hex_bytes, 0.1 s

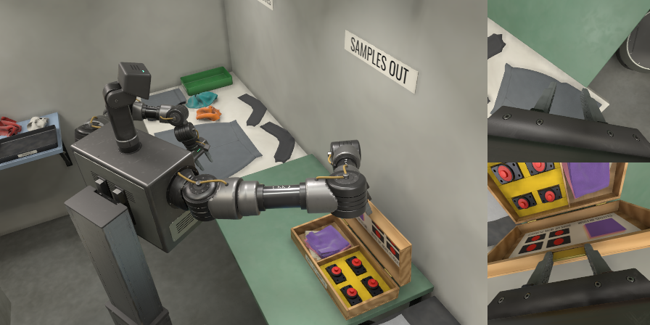R 311 1091 1113, 37 92 15, -37 0 93, 60. L -288 1215 1575, 28 95 13, -72 30 -63, 46. Base. Camera 1376, -6 61 79, 100 9 0

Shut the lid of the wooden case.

8538017E78008008007BA80080080080080080093D800800800
